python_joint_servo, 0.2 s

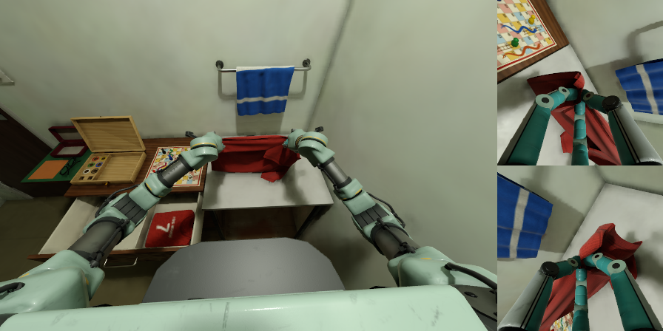R joints 35 27 -32 99 35 -80 -122, 676 -230 445, 82 1 -58, -58 0 -82, 3, tips 0 -4 146, 10 8 146, -9 8 145. L joints 47 22 -54 97 31 -88 -98, 675 117 446, 82 0 -57, 57 0 82, 4, tips 0 6 147, 9 -6 146, -10 -7 147. Torso joints 506. Base. Head -3 50. Camera 104 -5 954, 64 -3 -77, -5 -100 0
right.servo_j([0.618, 0.475, -0.560, 1.728, 0.607, -1.397, -2.131])
right.gripper.move(0.003)
right.move_thumb(0.000, -0.004, 0.146)
right.move_index(0.010, 0.008, 0.146)
right.move_middle(-0.009, 0.008, 0.145)
left.servo_j([0.812, 0.377, -0.946, 1.688, 0.544, -1.543, -1.716])
left.gripper.move(0.004)
left.move_thumb(0.000, 0.006, 0.147)
left.move_index(0.009, -0.006, 0.146)
left.move_middle(-0.010, -0.007, 0.147)
torso.move(0.506)
base.move(0.000, 0.000, 0.000)
head.move(-0.052, 0.874)

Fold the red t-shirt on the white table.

right.servo_j([0.632, 0.449, -0.566, 1.634, 0.567, -1.311, -2.180])
right.gripper.move(0.045)
right.move_thumb(0.000, 0.030, 0.119)
right.move_index(-0.028, -0.016, 0.108)
right.move_middle(0.026, -0.015, 0.110)
left.servo_j([0.828, 0.363, -0.968, 1.594, 0.506, -1.446, -1.744])
left.gripper.move(0.048)
left.move_thumb(0.000, -0.029, 0.120)
left.move_index(-0.029, 0.017, 0.108)
left.move_middle(0.029, 0.017, 0.108)
